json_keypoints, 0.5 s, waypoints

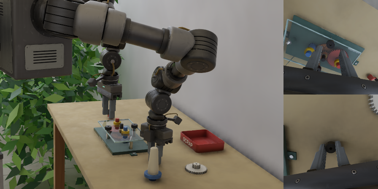R 420 -229 16, 0 0 -100, 17 -99 0, 22. L 381 24 114, 0 0 -100, 3 100 0, 40. Base. Camera -437 -1348 627, 56 79 -26, 82 -56 5
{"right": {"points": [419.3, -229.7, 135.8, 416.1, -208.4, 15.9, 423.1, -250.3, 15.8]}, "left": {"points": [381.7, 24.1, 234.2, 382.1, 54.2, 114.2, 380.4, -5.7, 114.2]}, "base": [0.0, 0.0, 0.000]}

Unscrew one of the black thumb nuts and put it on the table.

{"right": {"points": [419.4, -229.1, 135.2, 414.6, -198.3, 15.3, 424.8, -259.0, 15.1]}, "left": {"points": [381.7, 24.2, 232.9, 382.0, 54.0, 112.9, 380.6, -5.9, 112.9]}, "base": [-0.1, 0.0, 0.000]}
